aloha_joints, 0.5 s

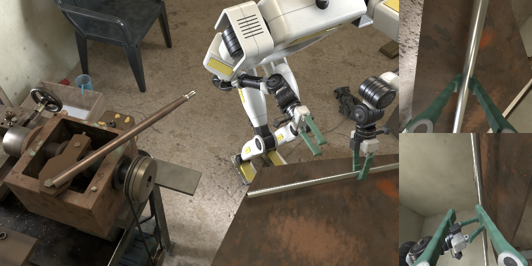R joints 6 -4 -41 139 39 -8 56, 494 -165 920, 99 -11 0, 0 0 -100, 52. L joints 132 -3 -101 88 -73 -16 -103, 629 -66 853, 41 -11 -91, 88 -21 42, 17. Torso joints 318. Camera 1008 -881 2025, -55 26 -80, 44 90 -1
[2.312, -0.047, -1.762, 1.533, -1.266, -0.286, -1.802, 0.14, 0.111, -0.070, -0.709, 2.420, 0.683, -0.140, 0.982, 0.42, 0.318]

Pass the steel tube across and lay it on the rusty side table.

[2.300, -0.070, -1.797, 1.429, -1.140, -0.299, -1.990, 0.00, 0.111, -0.070, -0.710, 2.420, 0.683, -0.139, 0.981, 0.42, 0.318]
